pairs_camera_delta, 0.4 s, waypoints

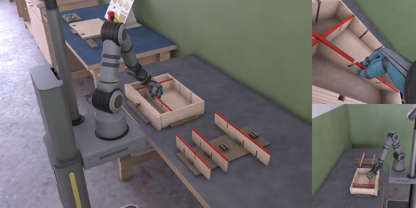R -1 -35 1703, 4 86 51, 96 -17 22, 2, tips 13 28 105, 20 40 105, 5 45 105. Base. Camera 1778, -4 -85 -53

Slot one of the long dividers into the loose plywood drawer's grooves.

position x=+1 y=+3 z=+2 grip=+4 thumb thumb_x=+0 thumb_y=-1 thumb_z=+0 index index_x=+0 index_y=+2 index_z=+1 middle middle_x=+0 middle_y=+3 middle_z=+0 | base forward=+0 left=+0 turn_left=+0.0
